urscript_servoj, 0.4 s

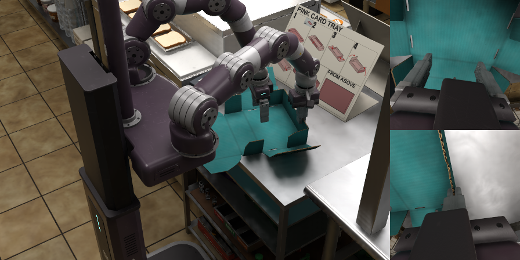R joints -16 77 -4 64 1 43 -58, 566 -40 64, 0 1 -100, 96 -29 -1, 2. L joints -19 37 41 78 1 20 -1, 457 53 86, 7 -3 -100, -32 -95 1, 88. Torso joints 811. Base. Camera -469 -1185 1287, 36 68 -64, 86 -50 -4
servoj([-0.2809, 1.3498, -0.0766, 1.1210, 0.0194, 0.7454, -1.0090]) # right
rq_move(248) # right
servoj([-0.3259, 0.6457, 0.7087, 1.3608, 0.0248, 0.3498, -0.0230]) # left
rq_move(17) # left
set_torso([0.811])
set_base([0.000, 0.000, 0.0000])

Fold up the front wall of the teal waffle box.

servoj([-0.2427, 1.3348, -0.0607, 1.1480, 0.0143, 0.7168, -1.0734]) # right
rq_move(255) # right
servoj([-0.2415, 0.5895, 0.6918, 1.3857, 0.1186, 0.4773, -0.5724]) # left
set_base([0.000, 0.000, 0.0004])
